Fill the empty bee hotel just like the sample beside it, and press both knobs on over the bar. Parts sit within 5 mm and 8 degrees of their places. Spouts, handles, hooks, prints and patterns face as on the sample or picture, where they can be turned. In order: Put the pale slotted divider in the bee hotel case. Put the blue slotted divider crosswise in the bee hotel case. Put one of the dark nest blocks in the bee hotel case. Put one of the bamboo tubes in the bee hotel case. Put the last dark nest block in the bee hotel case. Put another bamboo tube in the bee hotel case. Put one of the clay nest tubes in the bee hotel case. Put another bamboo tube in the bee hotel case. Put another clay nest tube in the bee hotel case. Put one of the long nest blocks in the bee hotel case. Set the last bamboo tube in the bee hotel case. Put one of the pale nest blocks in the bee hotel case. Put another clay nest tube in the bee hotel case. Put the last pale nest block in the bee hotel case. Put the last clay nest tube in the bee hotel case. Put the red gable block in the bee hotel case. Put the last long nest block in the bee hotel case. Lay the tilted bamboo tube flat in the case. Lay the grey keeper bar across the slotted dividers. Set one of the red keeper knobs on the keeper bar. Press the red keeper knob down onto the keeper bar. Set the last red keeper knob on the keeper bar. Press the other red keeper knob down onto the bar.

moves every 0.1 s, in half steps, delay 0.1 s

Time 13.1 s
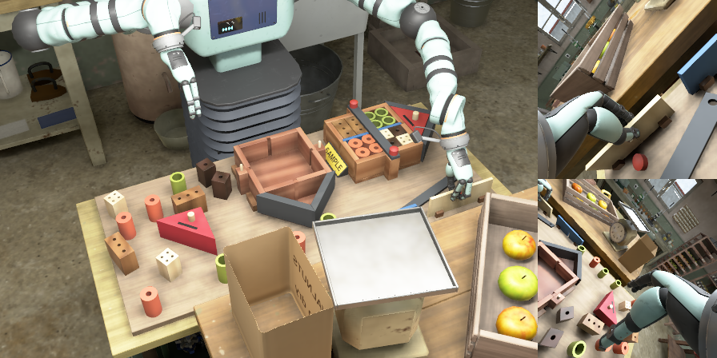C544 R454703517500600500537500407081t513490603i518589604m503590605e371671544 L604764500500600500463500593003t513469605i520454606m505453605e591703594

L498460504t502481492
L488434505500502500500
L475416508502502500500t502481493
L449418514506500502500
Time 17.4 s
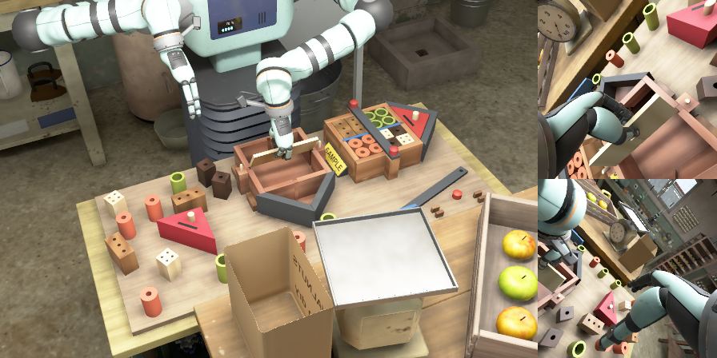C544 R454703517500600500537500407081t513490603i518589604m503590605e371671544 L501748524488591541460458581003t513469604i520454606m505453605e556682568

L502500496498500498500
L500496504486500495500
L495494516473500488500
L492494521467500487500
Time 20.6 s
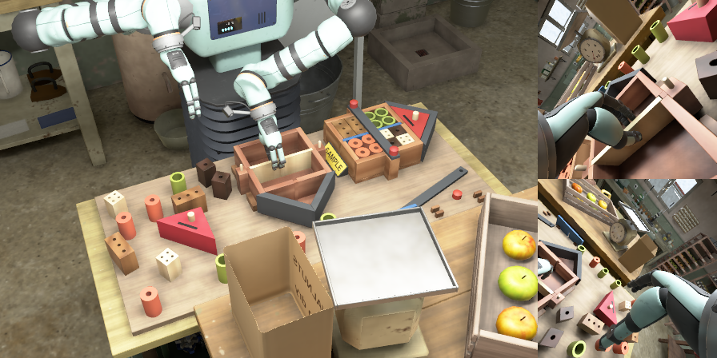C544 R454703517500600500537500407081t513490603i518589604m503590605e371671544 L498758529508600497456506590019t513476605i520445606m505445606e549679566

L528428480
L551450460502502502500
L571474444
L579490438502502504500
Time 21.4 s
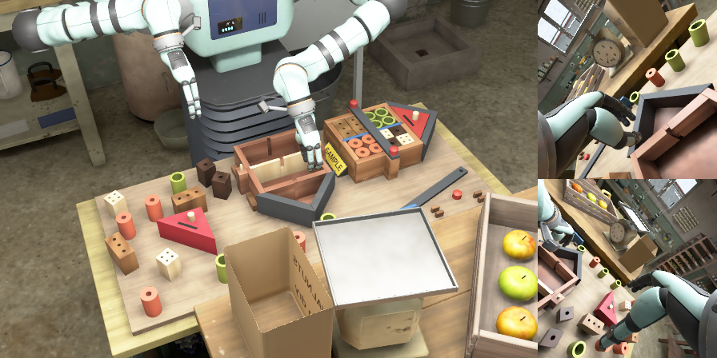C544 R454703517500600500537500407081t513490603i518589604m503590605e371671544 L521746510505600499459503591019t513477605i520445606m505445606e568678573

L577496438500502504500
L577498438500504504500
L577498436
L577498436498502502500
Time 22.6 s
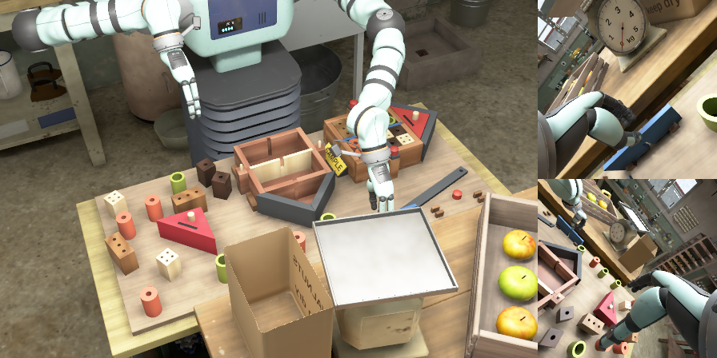C544 R454703517500600500537500407081t513490603i518589604m503590605e371671545 L555756481500600500463500593019t513477605i520445606m505445606e567695573

hold
hold
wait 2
L500496506
hold
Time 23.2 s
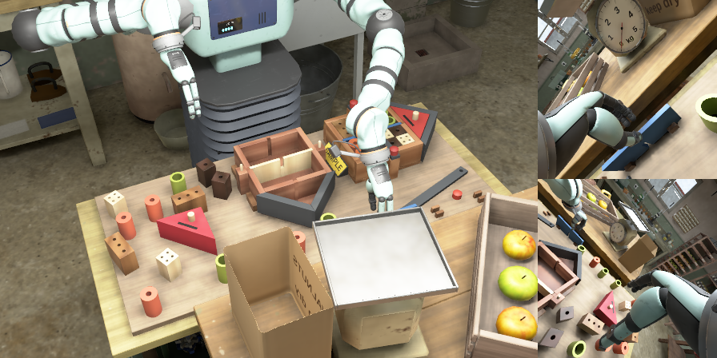C544 R454703517500600500537500407081t513490603i518589604m503590605e371671545 L555756481500600500463500593019t513477605i520445606m505445606e567695573

hold
hold
L500506504
L500516504e490506495
L500524504
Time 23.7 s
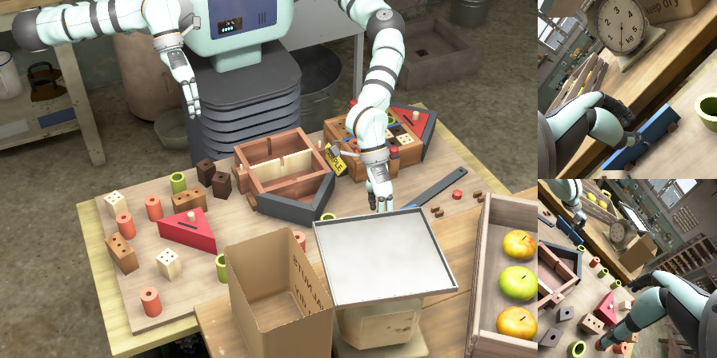C544 R454703517500600500537500407081t513490603i518589604m503590605e371671545 L555757481500600500463500593019t513477605i520445606m505445606e567695573

L500526504t500496500i500505500m500504500
L502524504t500494500i500508500m500506500
L502520504i500508499
L500510504t500494500i500508499m501506500
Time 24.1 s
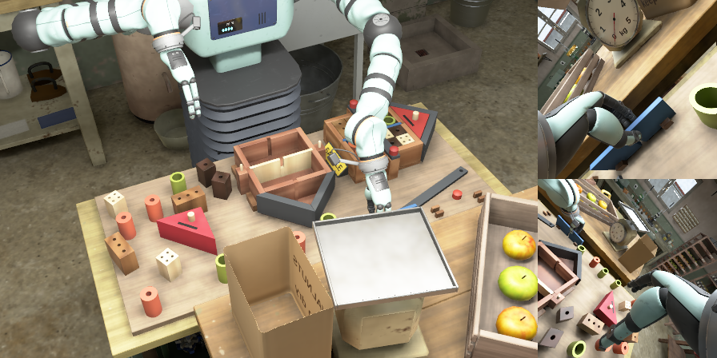C544 R454703517500600500537500407081t513490603i518589604m503590605e371671544 L555764481500600500463500593011t513473605i520450606m505449606e565698572

Lt500495499i500507499m501506499
Lt500500499i500501500m500506500
Lt500495499i499503499m500502499
Lt501488497i498506498m499503498
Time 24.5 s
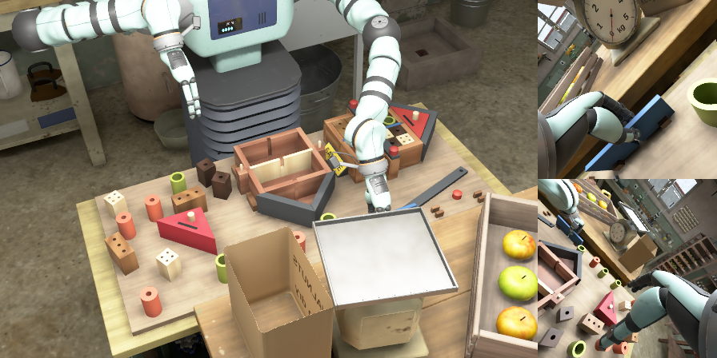C544 R454703517500600500537500407081t513490603i518589604m503590605e371671544 L555765481500600500463500593005t513472605i521454606m506454606e565699572

Lt502481494i498509497m499506496
L502494504t502480492i498510496m499508496
L502478504i497511495m499509495
L500458506500502500500
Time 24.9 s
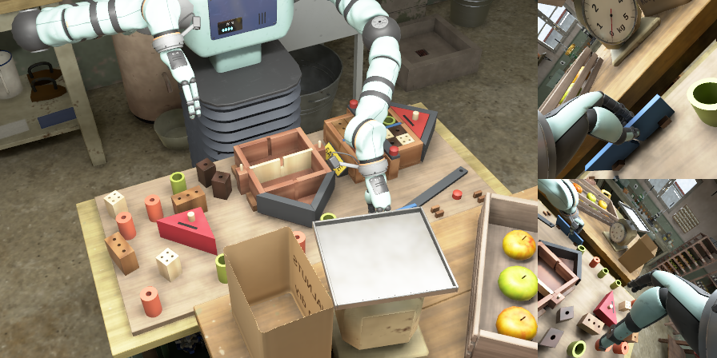C544 R454703517500600500537500407081t513490603i518589604m503590605e371671544 L555765481500600500463500593003t513470605i521454606m505454605e565699572

L491432513500508502500
L482414525498516504500
L473424538497526508500
L466446547497534510500e551468536
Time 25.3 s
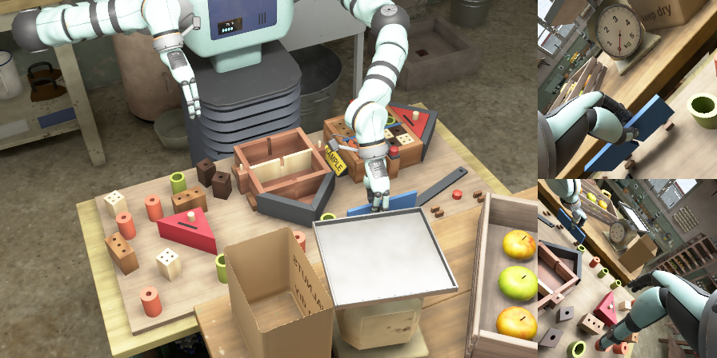C544 R454703517500600500537500407081t513490603i518589604m503590605e371671545 L553752483499600499469501595003t512470604i519454606m504454605e571691575

L462464551495536510500
L462474551493538509500
L462482551493538509500
L462486551493538509500
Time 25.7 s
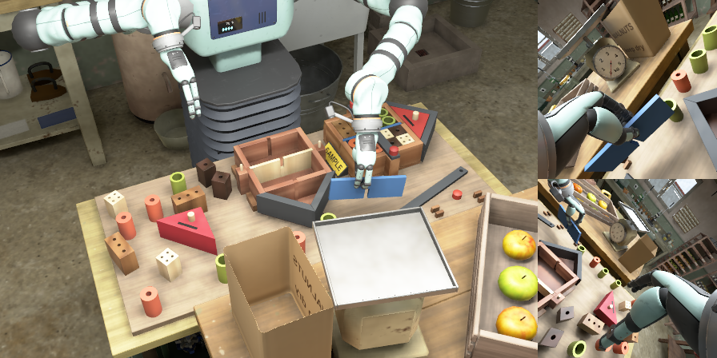C544 R454703518500600500537500407081t513490603i518589604m503590605e371671545 L544743494491599496498504600003t512470604i519454606m504454605e584686585

L460490551493538509500
L460492551493538511500
L460494551491536509500
L462496551489536509500
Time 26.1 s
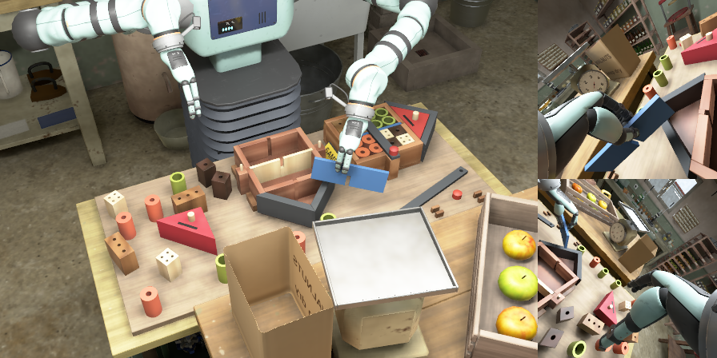C544 R454703517500600500537500407081t513490603i518589604m503590605e371671545 L536741503484599494522509597003t512470604i519454606m504454605e589688589

L462498551489538509500
L460498551489538509500
L460498551487536509500
L460500551487536507500
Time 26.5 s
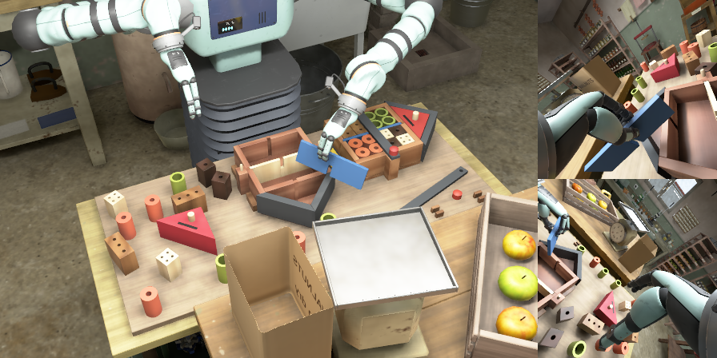C544 R454703518500600500537500407081t513490603i518589604m503590605e371671544 L527741514476597492547519586003t512470604i519454606m504454605e593692595

L460500551487536507500
L460500549485536507500
L460500549485536507500
L460502551485534507500
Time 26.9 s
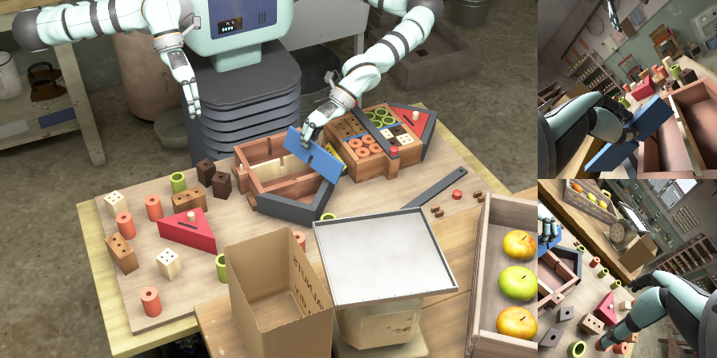C544 R454703518500600500537500407081t513490603i518589604m503590605e371671544 L517742526468594489569531565003t512470604i519454606m504454605e596700600

L460502551483534507500
L460504549483534507500
L469508540486528505500
L477510530490520505500t501481493i498511496m500508497
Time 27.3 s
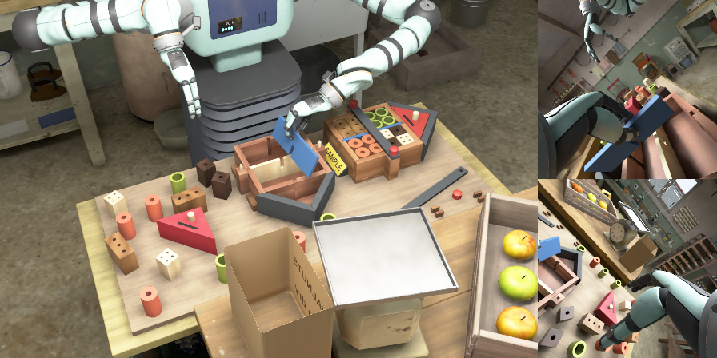C544 R454703518500600500537500407081t513490603i518589604m503590605e371671544 L508743536461591487581541542003t512470604i519454606m504454605e595709602

L487508517494510504500
L495504508498504500500
hold
hold
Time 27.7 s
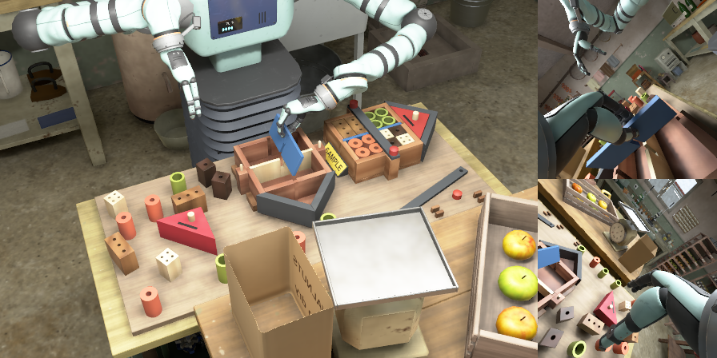C544 R454703517500600500537500407081t513490603i518589604m503590605e371671544 L506745539458590486583544534003t511469605i519455606m505453606e594712603

L500502500500498504500m500509495e500502500
L500506500500496506500e500510504
L500506502500496506500
L500506502500496506500
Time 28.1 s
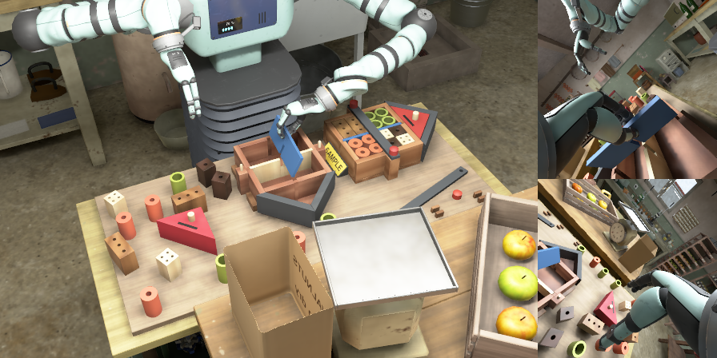C544 R454703517500600500537500407081t513490603i518589604m503590605e371671544 L506746538456589485581546536003t511469605i519455606m505454606e595714604

L500506502
L500504500
L500502498
L502500496498500500500
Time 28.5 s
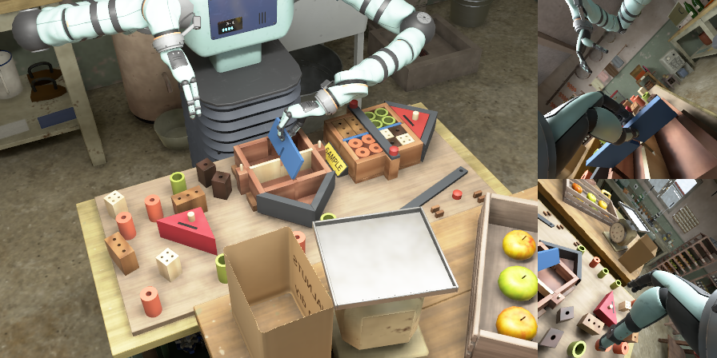C544 R454703518500600500537500407081t513490603i518589604m503590605e371671544 L505748538454588485580548537003t511469605i519455606m505454606e594716605

L502502500494500498500
L502506506490500497500
L504504506
L504500504498500496500
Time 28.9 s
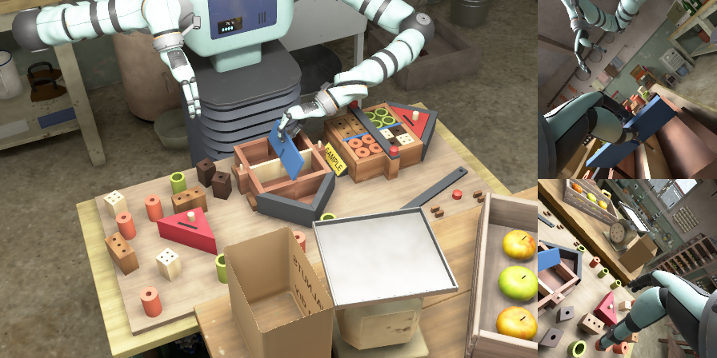C544 R454703518500600500537500407081t513490603i518589604m503590605e371671544 L506749538455587481580548535003t511469605i519455606m505454606e594717605

L496496502505500484500
L486496499512500473500
L480496498515500467500t503481493
L480498496513500465500
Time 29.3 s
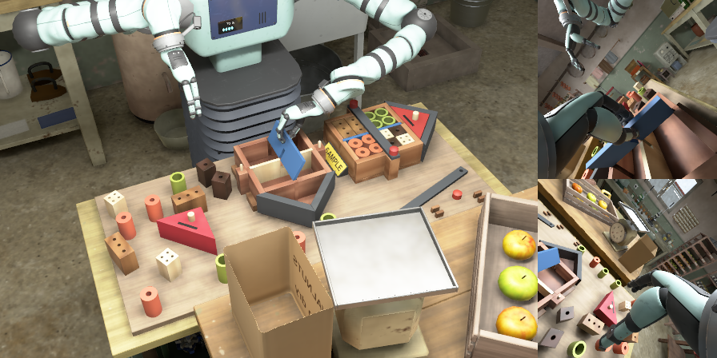C544 R454703518500600500537500407081t513490603i518589604m503590605e371671544 L505749538468594486586535537003t511470605i519455606m505454605e593706597

L478502494513500465500
L479506492515500467500
L484508495510500475500
L492506497505500486500
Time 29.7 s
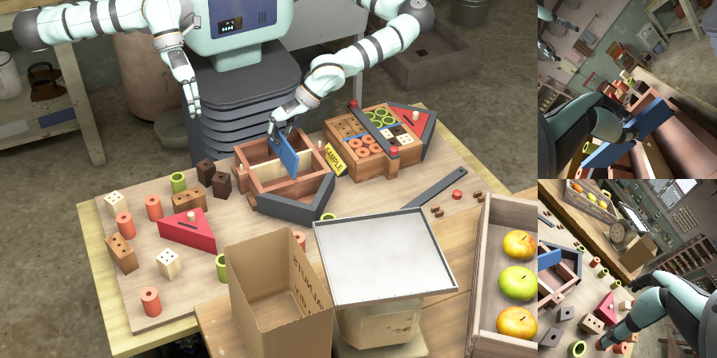C544 R454703518500600500537500407081t513490603i518589604m503590605e371671544 L501749537492600495592510539003t512470605i519455606m505455605e586695586

L498504498502500494500
hold
hold
hold
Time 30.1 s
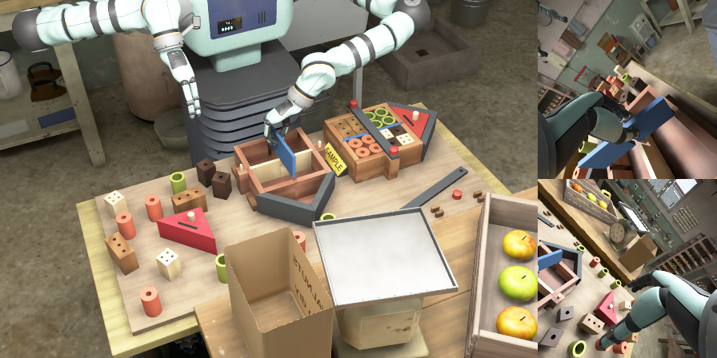C544 R454703518500600500537500407081t513490603i518589604m503590605e371671544 L501749537496600496592505539003t512470605i519455606m505455605e584694585

L502496500
L500488500
L500482502
L500476504
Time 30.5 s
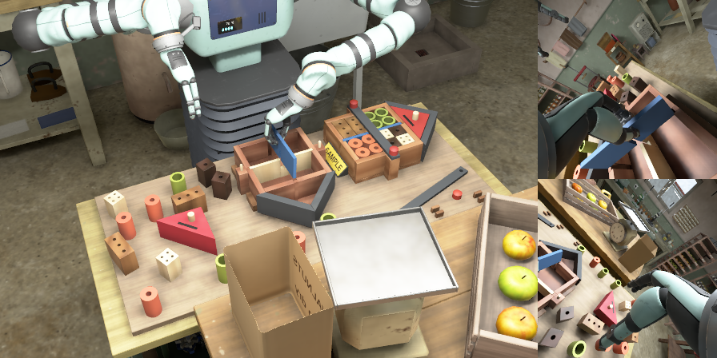C544 R454703517500600500537500407081t513490603i518589604m503590605e371671544 L501748536496600497592505539003t512470605i519455606m505454605e585693585

hold
hold
hold
hold
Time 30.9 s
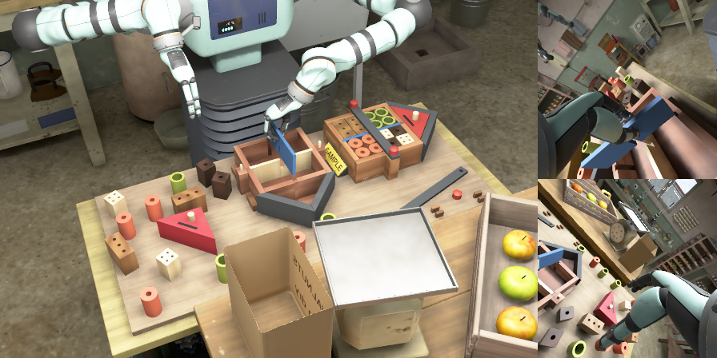C544 R454703518500600500537500407081t513490603i518589604m503590605e371671544 L501745536496600497592505539003t512470605i519455606m505454605e585692585

hold
hold
L506496504499500510500
L509496507498500520500
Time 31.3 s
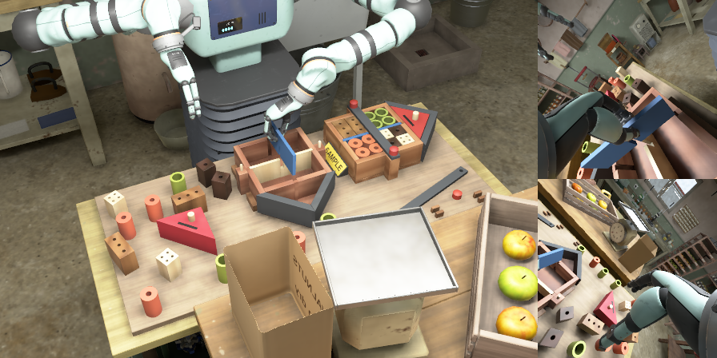C544 R454703517500600500537500407081t513490603i518589604m503590605e371671544 L501745536496600497592505539003t512470605i519455606m505454605e585692585

L513498507496500526500
L515498507496500530500
L515500507496500530500
L516500505496498530500
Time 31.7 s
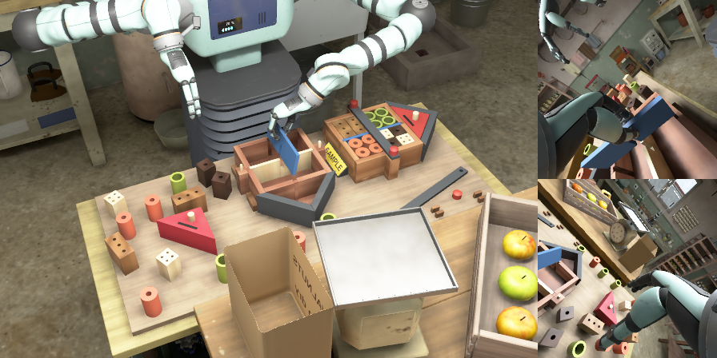C544 R454703518500600500537500407081t513490603i518589604m503590605e371671544 L503745537475597494589525539003t512470605i519455606m505454605e592702594

L514498505498498528500
L512498505498500522500
L506500504497500512500
Lt502480492m500507497
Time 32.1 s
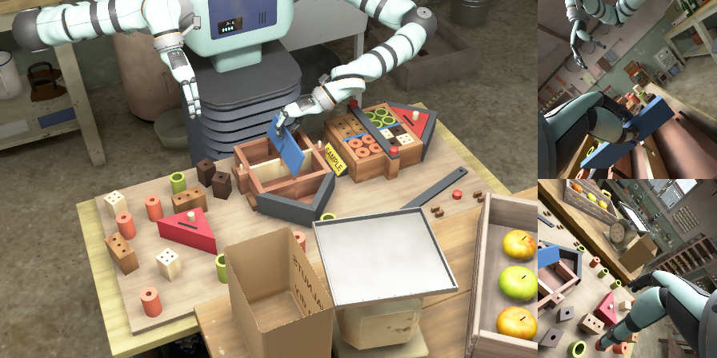C544 R454703518500600500537500407081t513490603i518589604m503590605e371671544 L505745538458590492582541539003t512470605i519455606m505454605e594711601

hold
L500496502
L500498502
L500504502502500504500
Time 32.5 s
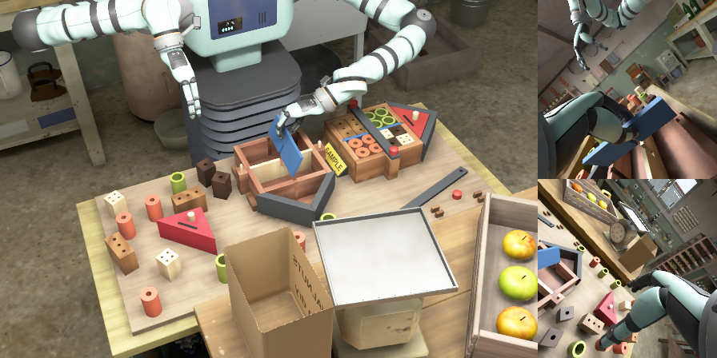C544 R454703517500600500537500407081t513490603i518589604m503590605e371671544 L505745538458590492582542538003t512470605i519455606m506454606e594712601

L500510502502500506500
L500508502502498504500m498509496
L500506502e498502498
L502502498e496500498
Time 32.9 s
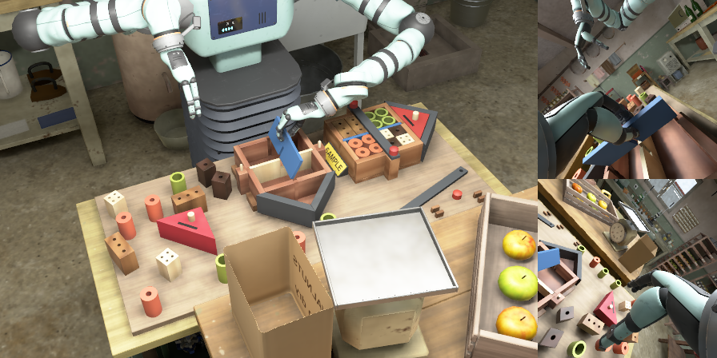C544 R454703517500600500537500407081t513490603i518589604m503590605e371671544 L505748538455589493580544540003t512470605i519455606m505454606e593714602

L502500496498500500500e496502498
L500502500494500498500
L500506506490500497500
L504502506
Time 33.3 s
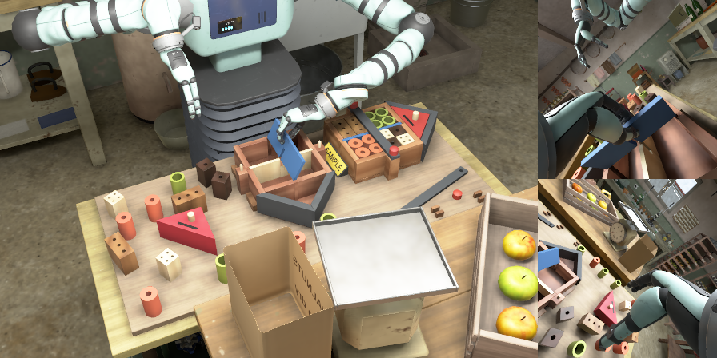C544 R454703518500600500537500407081t513490603i518589604m503590605e371671544 L505749537456589490581544538003t512470605i519455606m504454606e593714602

L505500506498500496500
L498496504505502484500
L486496499512502473500
L480496496515500467500
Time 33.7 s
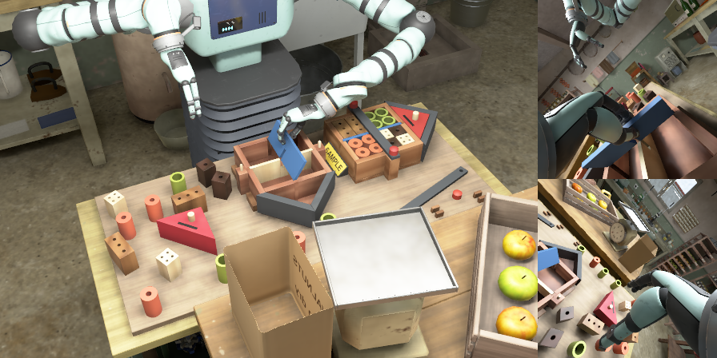C544 R454703517500600500537500407081t513490603i518589604m503590605e371671544 L505749538460591490583540538003t512470605i519455606m504454606e593712601

L480496496515498465500
L482498495513500465500
L482500495513500467500
L488500497508500477500
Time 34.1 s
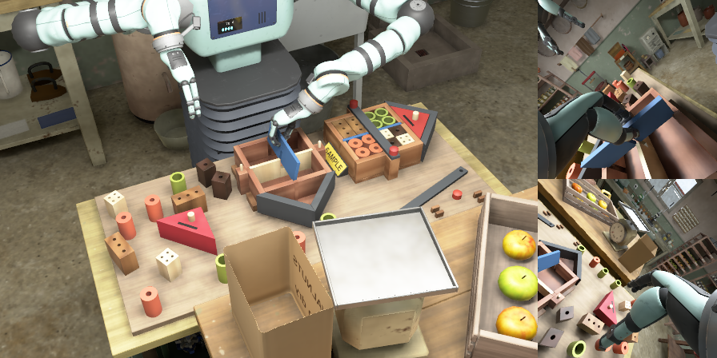C544 R454703517500600500537500407081t513490603i518589604m503590605e371671544 L502750537485599500590514541003t512470605i519455606m504454606e587697588

L494498500503500486500
L498496502
hold
L500496504500500500500
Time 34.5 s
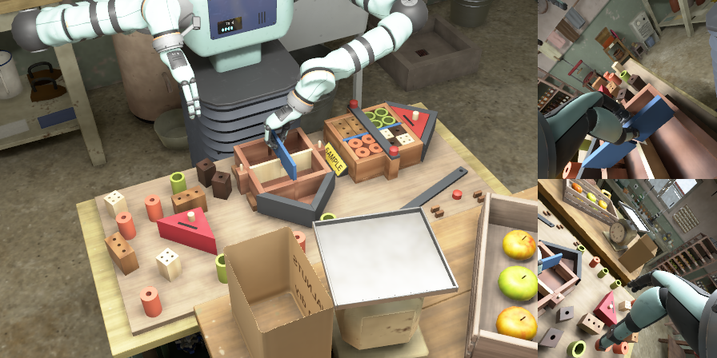C544 R454703517500600500537500407081t513490603i518589604m503590605e371671544 L500750536497600505591501541003t512470605i519455606m504454606e582692583

hold
L502498502
L502506504
L500514504496500502500
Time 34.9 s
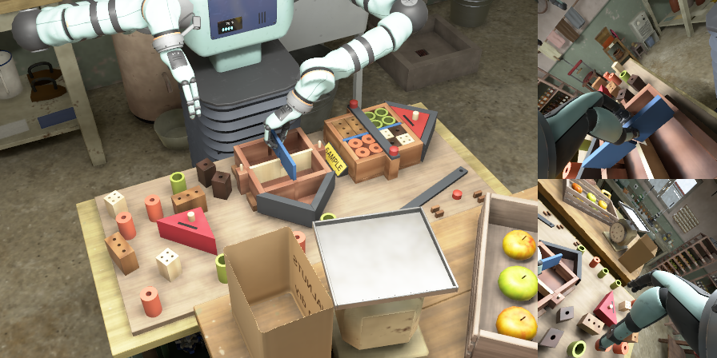C544 R454703517500600500537500407081t513490603i518589604m503590605e371671544 L500750536497600505591500541003t512470605i519455606m504454606e582692583

L500516504
L502516506496500502500
L502512504
L500506502
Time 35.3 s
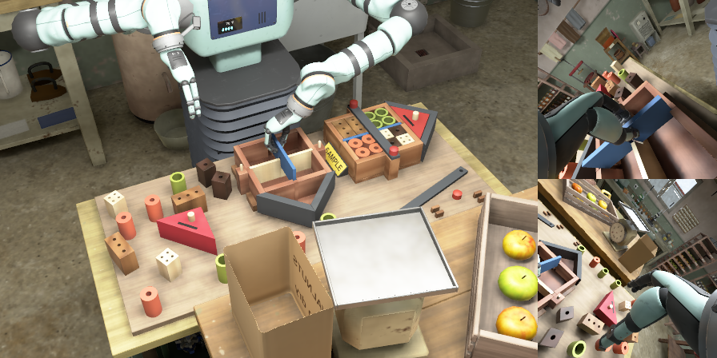C544 R454703517500600500537500407081t513490603i518589604m503590605e371671544 L500754536496600503591502541003t512470605i519455606m504454606e583695584

L500504502
L500504502
L502504502
hold
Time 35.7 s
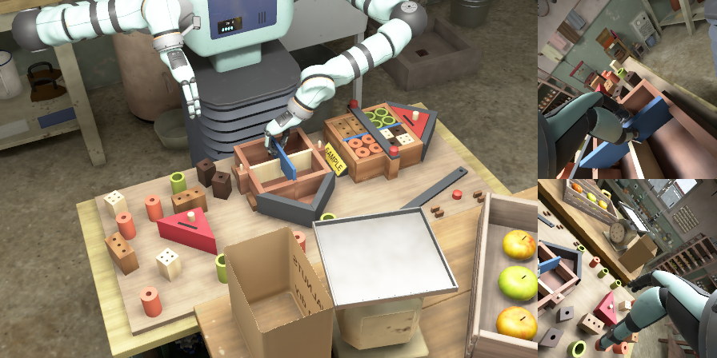C544 R454703518500600500537500407081t513490603i518589604m503590605e371671544 L500756536496600502591503541003t512470605i519455606m504454606e583696584

hold
hold
hold
hold
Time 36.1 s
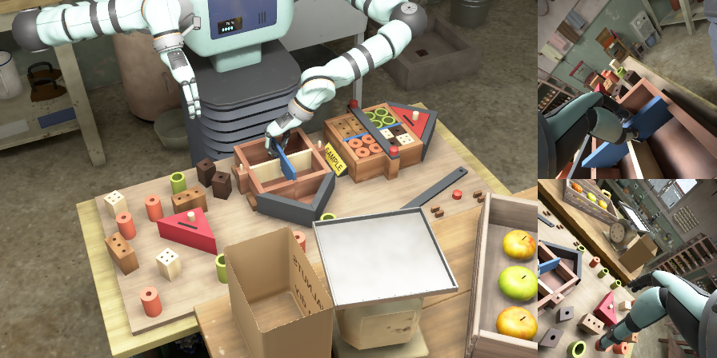C544 R454703517500600500537500407081t513490603i518589604m503590605e371671544 L501757536496600502591503541003t512470605i519455606m504454606e583697584

L500504504
L500512502
L502518500
L502520500t501486495i499508497m500506497
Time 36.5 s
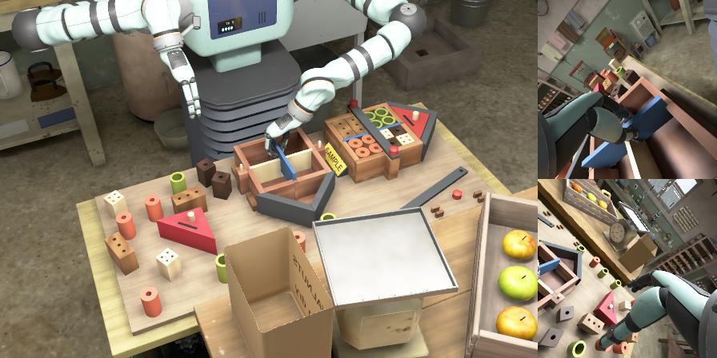C544 R454703518500600500537500407081t513490603i518589604m503590605e371671544 L500758536496600502591503541003t512470605i519455606m504454606e582698584

L500518502t500495499i500503499m500502499
L500512504500500500500t500501500i500499500m500499500
Lt500501500i499498500m500499500
L500500502t500501500i499498500m500498500
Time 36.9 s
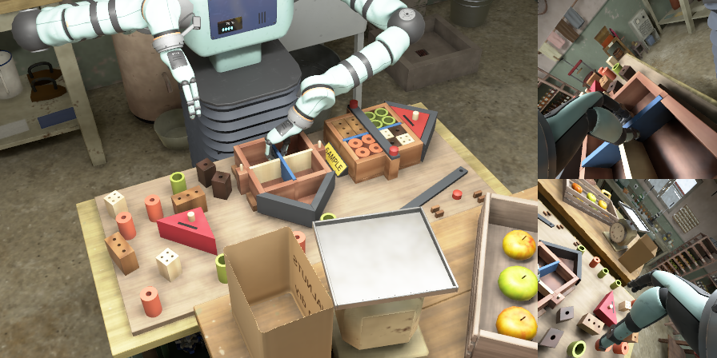C544 R454703517500600500537500407081t513490603i518589604m503590605e371671544 L500763536496600502591502541005t512471605i520454606m504453606e582701584

Lt500502500i499498500m500498500
Lt500505500i500493500m500494500
Lt501506499i500492499m500493499
Lt501503499i501494499
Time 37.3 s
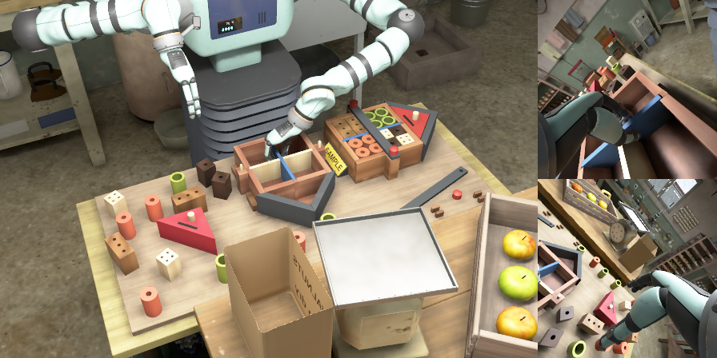C544 R454703517500600500537500407081t513490603i518589604m503590605e371671544 L500763536496600502591502541011t511474605i519451606m505450606e582701584

Lt501500500
R500490500500498500500 L502490502i501499500m501499500
R496478496500496500500 L500476502m501500500
R489472485500488500500 L484460501500496500500e493468487
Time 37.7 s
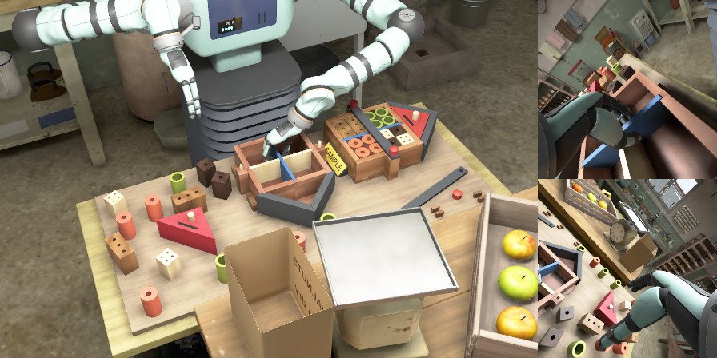C544 R454702517500600500538500408081t513490603i518589604m503590605e371670545 L500762536496600503591502541019t512476605i520445605m505445605e582700584

R478478468500474500500 L456448498500492498500
R470486453498466500500 L426454496500488498500t500504499i500496500m500496500
R464490447498464500500 L404474492498486498500t500510499i500490500m500490500
R466496449500462500500 L396492490498484498500t500513500i500487500m500487500
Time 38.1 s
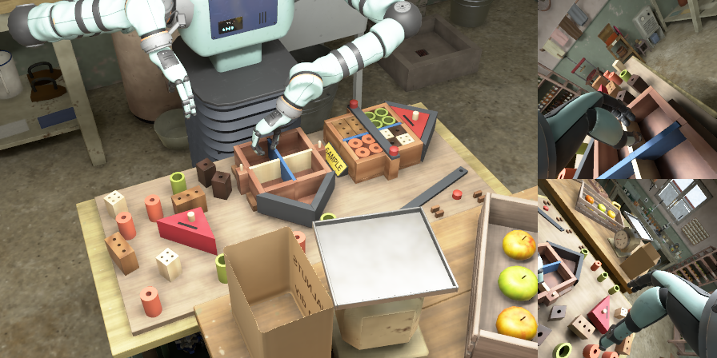C544 R450698510500600500553500415081t513490603i518589604m503590605e367670549 L491753535497600503589502546020t512477605i520444605m506444605e576693578

R468502449498462500500 L396498490498482498500
R470516449498462500500 L398498492498482498500
R470536451498462500500 L400500494496484498500
R473558456498466500500 L414504493496486500500
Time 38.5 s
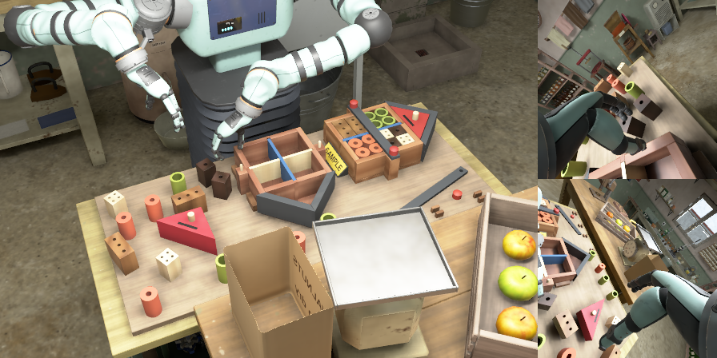C544 R442700498500600501575500434081t513490603i518589604m503590605e364673552 L469753532499600502582500557044t512489605i520432605m506432605e556692568

R479580466498474502500 L442512495498490500500
R486596477498482502500 L472514500
R493598487498488500500 L492508503
R498586496
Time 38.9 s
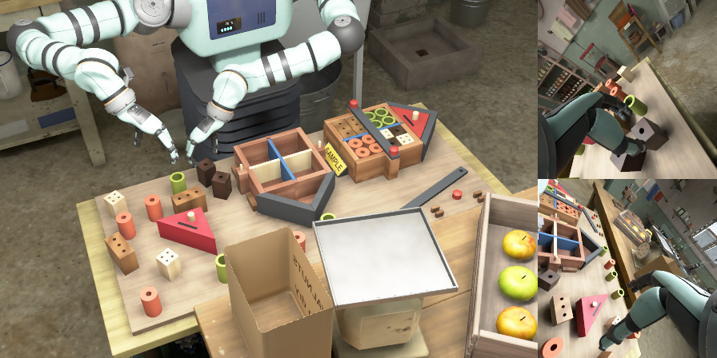C544 R437717490500600500587500450081t513490603i518589604m503590605e364681550 L455755531500600501577499563046t512490605i520432605m506431605e543694565

R500560502500498502500
R500534504
R500512504
hold
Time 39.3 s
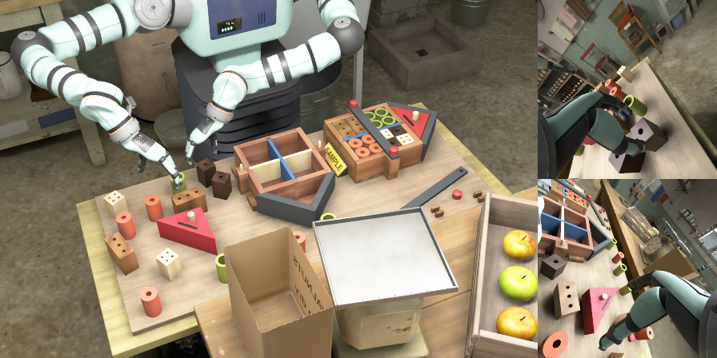C544 R436732489500600500588500453081t513490603i518589604m503590605e364688550 L455756531500600500578500563046t512490605i520432605m506431605e543695565

L502498502
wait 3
R502494504
R502492504
hold
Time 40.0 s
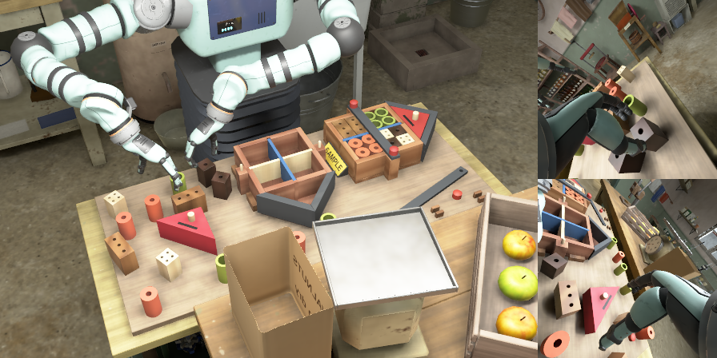C544 R436732489500600500588500453081t513490603i518589604m503590605e364688550 L455756531500600500578500563046t512490605i520432605m506431605e543695565

hold
L502508502
L502520502498502500500t500496500i500503500m500503500
L502524502t500493500i500505500m500505500
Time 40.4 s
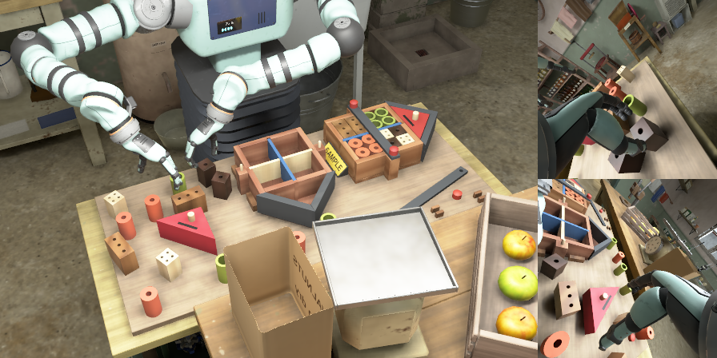C544 R436732489500600500588500453081t513490603i518589604m503590605e364688550 L455757531500600501578500563046t512490605i520432605m506431605e543696565

L502522502i500505500m500505500
L502512502t500495500i500505500m500505500
L502502502t500500499i500505500m500505500
Li500500501m500505500
